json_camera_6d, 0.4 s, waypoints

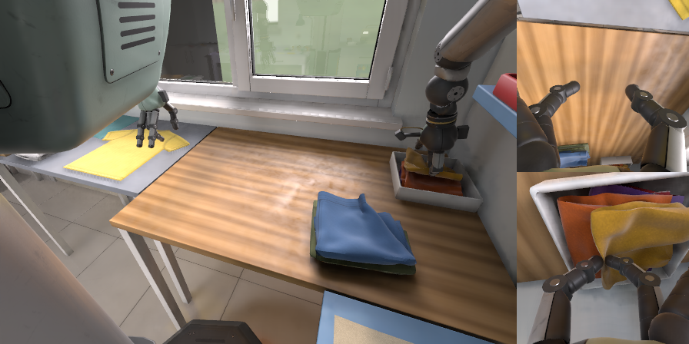R 491 -7 664, 28 78 55, 34 -62 71, 0, tips 0 -8 144, 23 104 128, 0 9 145, -23 103 129. L -298 -135 775, 17 78 60, 34 -62 71, 58, tips 0 39 145, 23 -103 129, 0 -37 147, -23 -103 129. Base. Camera 482, -5 -81 -58
{"right": {"position": [0.491, -0.007, 0.664], "rotation": [-0.899, 0.008, 0.438, 0.339, -0.620, 0.708], "gripper": 0.000, "thumb": [0.000, -0.008, 0.144], "index": [0.023, 0.104, 0.128], "middle": [0.000, 0.009, 0.145], "ring": [-0.023, 0.103, 0.129]}, "left": {"position": [-0.298, -0.135, 0.775], "rotation": [-0.926, -0.082, 0.368, 0.337, -0.618, 0.710], "gripper": 0.058, "thumb": [0.000, 0.039, 0.145], "index": [0.023, -0.103, 0.129], "middle": [0.000, -0.037, 0.147], "ring": [-0.023, -0.103, 0.129]}, "base": [0.000, 0.000, 0.000]}

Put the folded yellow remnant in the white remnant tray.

{"right": {"position": [0.490, 0.000, 0.664], "rotation": [-0.900, 0.016, 0.435, 0.341, -0.595, 0.728], "gripper": 0.000, "thumb": [0.000, -0.003, 0.141], "index": [0.023, 0.104, 0.128], "middle": [0.000, 0.001, 0.142], "ring": [-0.023, 0.105, 0.127]}, "left": {"position": [-0.298, -0.135, 0.775], "rotation": [-0.926, -0.081, 0.369, 0.337, -0.618, 0.710], "gripper": 0.058, "thumb": [0.000, 0.039, 0.145], "index": [0.023, -0.102, 0.129], "middle": [0.000, -0.037, 0.146], "ring": [-0.023, -0.102, 0.129]}, "base": [0.000, 0.000, 0.000]}
